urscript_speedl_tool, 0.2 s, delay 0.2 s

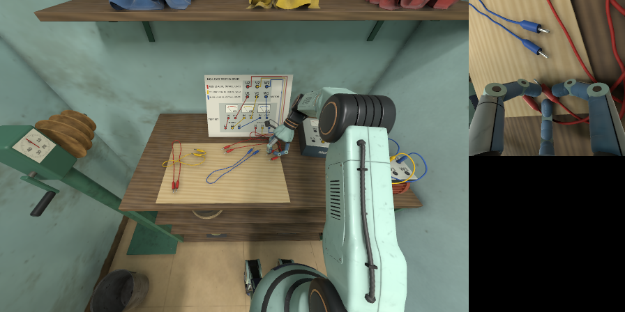R 181 605 481, -41 86 -31, 69 51 51, 19, tips 0 -17 133, 15 8 133, -15 9 132. Base. Camera 1521, 0 80 60, 100 0 0

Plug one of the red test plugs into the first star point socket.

speedl(in_tool([0.000, 0.000, 0.000, -0.01, 0.06, -0.02]), a=5)
rq_move(238)
set_thumb([0.000, 0.027, 0.001])
set_index([-0.021, -0.015, 0.000])
set_middle([0.024, -0.011, -0.001])
set_base([0.000, 0.000, 0.00])
